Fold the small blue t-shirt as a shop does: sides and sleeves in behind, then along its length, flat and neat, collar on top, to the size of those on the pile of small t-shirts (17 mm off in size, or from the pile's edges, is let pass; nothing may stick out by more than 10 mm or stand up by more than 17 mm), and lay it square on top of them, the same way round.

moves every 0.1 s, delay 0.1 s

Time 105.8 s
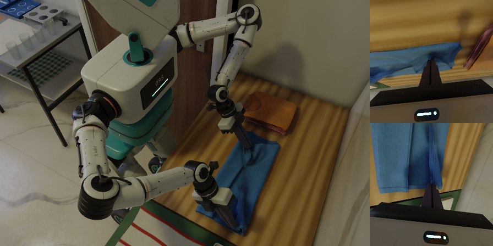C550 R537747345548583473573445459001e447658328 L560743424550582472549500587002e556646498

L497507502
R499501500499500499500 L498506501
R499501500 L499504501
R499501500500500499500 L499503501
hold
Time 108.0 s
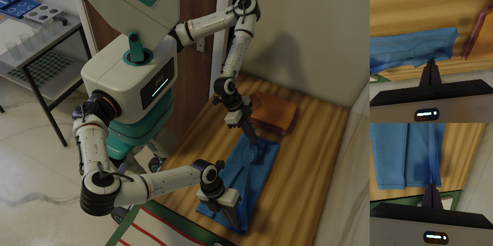C550 R539744344542588476576452457001e449655329 L565731421550582472549500587002e554640502

R505497498502500504500 L516484491e496493499
R505497497501500504500 L517486491e498495499
R505497497501500503500 L519487490e499498499
R505498497502500503500 L519488489e500500497
R505499497502500504500 L519490489e500500496
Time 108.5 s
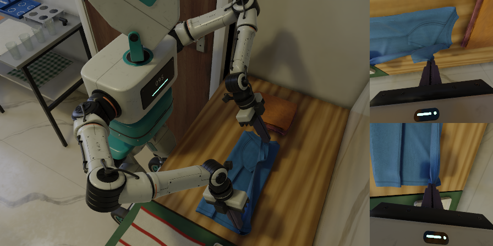C550 R541742342535591480580459455001e452654330 L575722415550582472549500587002e552637502

R506499497502500504500 L520492489e500501495
R506500497502500503500 L521494489e501503493
R506500497502500503500 L521495488e502504492
R506500497502500503500 L521496488e502505491
R506501497501500503500 L521499488e502506491
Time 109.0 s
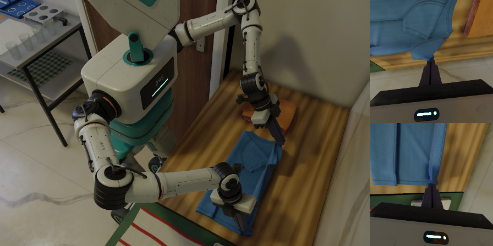C550 R544741340529594484582467454001e456655332 L586717409550582473549500587002e553638499

R505502497501500502500 L520501489e502507490
R505502497501500502500 L519502490e502507490
R504502497501500502500 L516503491
R504502498501500502500 L513503493
R503502499 L510503495
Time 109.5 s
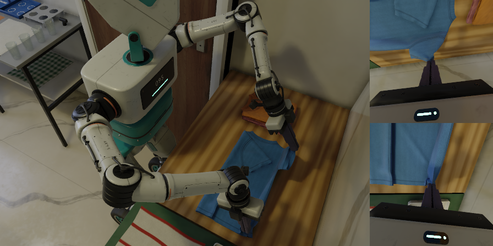C550 R547742339524596486584472453001e460656334 L597718403550582473549500587002e554642493

R502502499501500501500 L507502496
L503502498
hold
hold
hold
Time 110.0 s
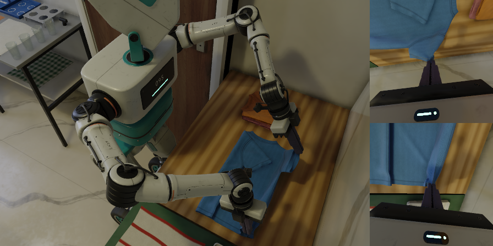C550 R548743338523597487584474453001e462657334 L600719401550582472549500587002e554644491

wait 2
R499499500 L499499501
R498499500499500499500 L497499502
R498499501 L494500503
R497499502499500498500 L493501504
R496499502499500498500 L491501505
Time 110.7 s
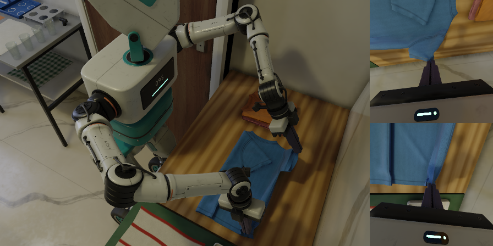C550 R548742339524596486584472453001e461657334 L599719402550582472549500587002e554644492

R496499502499499498500 L489501506
R495499502498500497500 L488502507499500499500
R495499502498500497500 L487504507e498494507
R495499503498500497500e493495498 L486504508
R495500503498500497500e493495498 L485505508500500500500
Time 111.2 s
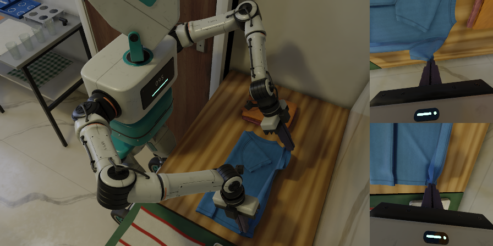C550 R545742339528594484583467454001e457655332 L593720405551581471549500587002e554642496

R495500503498500496500e492497497 L486506508499500499500
R495501503499500496500e492498497 L486508508
R495501502498500497500 L486508507500500499500
R495501502498500497500 L487508507500500498500
R495501503498500497500 L487509507499500498500
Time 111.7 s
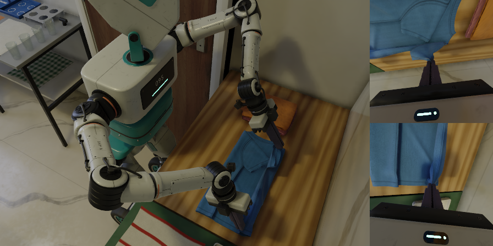C550 R543742341535592480580460455001e453653331 L585723409552580470549500587002e554640499

R495502503498500497500 L487510507
R495503503498500497500 L487511507499500499500
R495503502499500496500 L487512507
R496503502499500496500 L488512507499500499500
R496503503498500497500e495507496 L489512507499500498500e501503497
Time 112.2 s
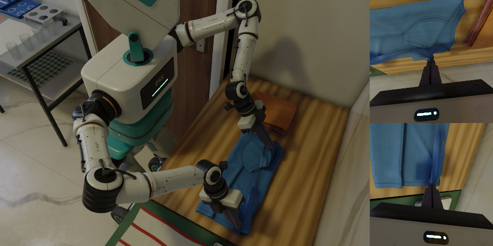C550 R540743343541588477577453457001e449654330 L577729414555578469549500587002e555642500

R496503503498500498500e496511496 L489513507
R496503502498500497500e494509496 L489513505500500499500
R496503502499500497500e493507496 L489513505500500499500
R497503502499500497500e495505497 L490513505499500499500
R498504502498500497500 L491514505499500499500
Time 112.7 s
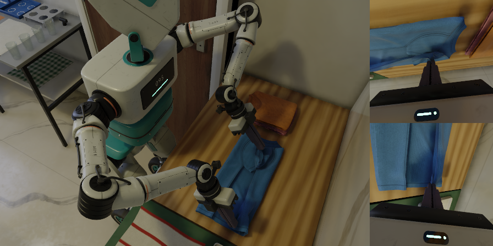C550 R537745344546585474574447459001e446658327 L572736417557576468549500587002e556645498

R497504502 L492514505
R497503501499500498500 L492513504
R498504501 L494511503500500499500e504513498
R498504501 L496509503e505516502
R499503501499500499500 L497508502e504514502
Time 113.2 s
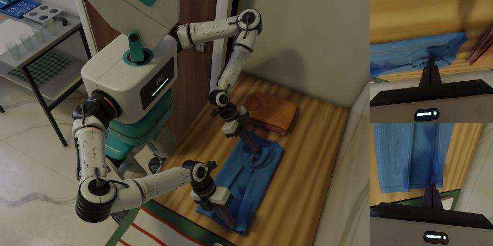C550 R536747345549582472572443460001e445660327 L567743419558574467549500587002e557651496

L497506501
R499501500 L498504501
hold
L500501500
hold
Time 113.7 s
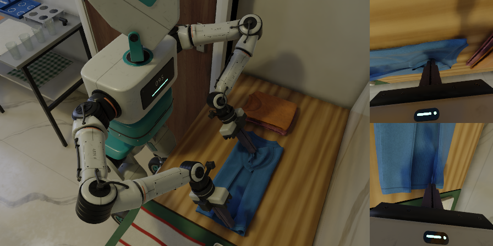C550 R536748345550582472572442460001e445661327 L566746420559574467549500587002e559655496

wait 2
R500499500500500500524 L499500500500500500524
L499499501
R499498500 L499499501
hold
R499498501 L499499500
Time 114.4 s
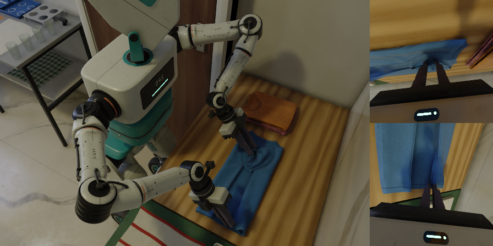C550 R535747345550582472572443460018e445661327 L566746420558574467549500587026e559655497

R499499501501500500504 L499499500500500500504
R500499500 L498499501
R500498500 L498498501
R499498501 L498497501
R498498501 L498497502501501501500
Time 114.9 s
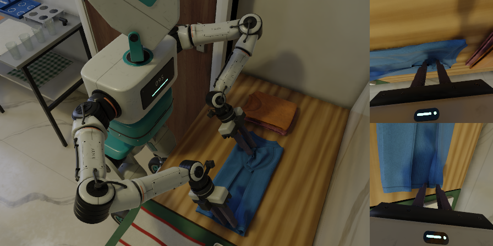C550 R535746346550582472572443460030e444660326 L565745421558574467549500587030e559655497

R498497500 L497497502
R499496501501500501500 L496496501502502501500
R499496501501500502500 L496496501503504501500
R499496501501500503500 L496495501503505502500
R498496501502500504500 L496495501504506503500
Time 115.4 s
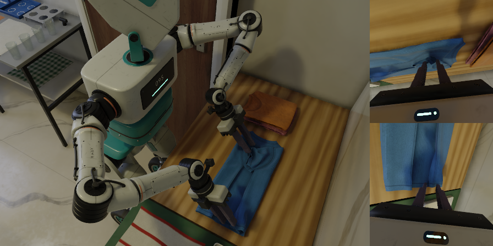C550 R534745346548583473573445459030e443659326 L563743421555577467553498585030e558652498

R499496501502500505500 L495495500505508504500
R499496501503500505500 L496495499506509504500
R500496501503500505500 L497495500506509504500
R500496501503500506500 L497495499507510504500e495486505
R500497501503500506500e506492504 L497496499508511505500e495486503
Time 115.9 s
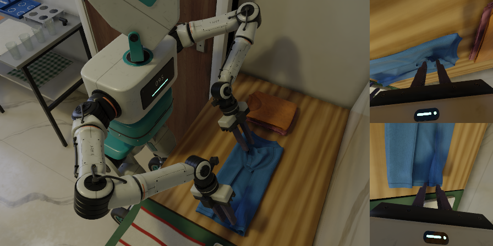C550 R534742347540589478577454457030e445656327 L561740421544584468566494575030e557647503

R500497500504500506500 L498496498508512505500e496489502
R500497500504500507500 L498497498508512505500
R500497500503500507500 L498497498508512505500
R501497501504500507500 L499497497508513505500
R501498500504500507500 L499497497508513505500
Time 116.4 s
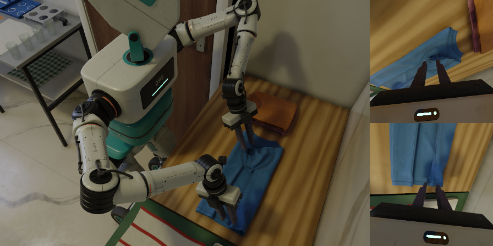C550 R534740347529594484583467454030e448653329 L559738420529592473582490557030e555642503

R501498500504500507500 L499498497509513505500
R502498500503500507500 L499498497509513506500
R502499500503500507500 L500498497508512505500
R502499500504500506500 L500498496507512505500
R501499500504500506500 L500499496508511505500
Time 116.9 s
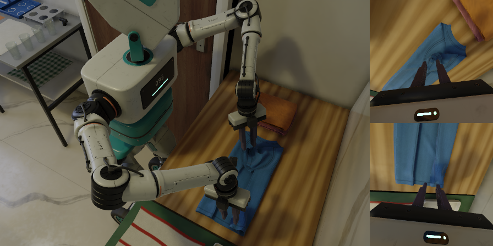C550 R535739347516598491586482452030e454654331 L559737419514597483594492534030e555643500

R501499500503500506500 L500499496507511504500
R502499500503500506500 L500500496506510504500
R502499500502500505500 L501500497506509504500
R502500500502500504500 L501501497506508503500e498503485
R501500500502500503500 L501501497504507502500
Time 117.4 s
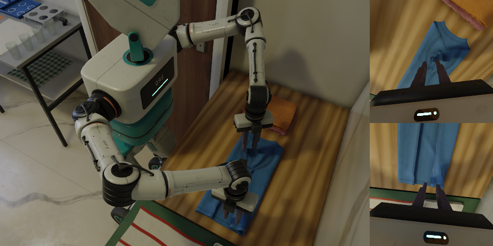C550 R536739347505600497587494451030e460655334 L559737417503600494599498514030e556647493

R501500500502500503500 L501501497503505502500
L501501497503504501500
R502500500501500502500 L501502498502503501500
L501501499
L501501499501501500500
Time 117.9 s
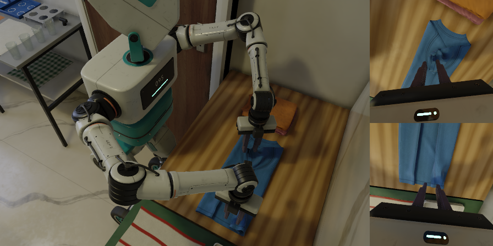C550 R536739347500600500587500451030e463656335 L560737415500600499600500506030e555649488

R500501499
R500501499 L500501499500500500500
hold
hold
hold
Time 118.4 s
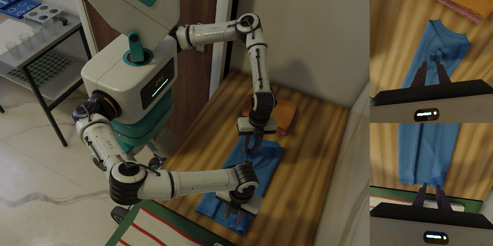C550 R536739347500600500587500451030e463657336 L560738415500600500600500505030e555649487

R501500499 L500500501500502500504
R502501499 L500501502500504500500
R502503499 L500503503500507500500
R503504499 L500504504500508500500
R503505499 L501505505500508500500
R503506499 L501506504500508500500
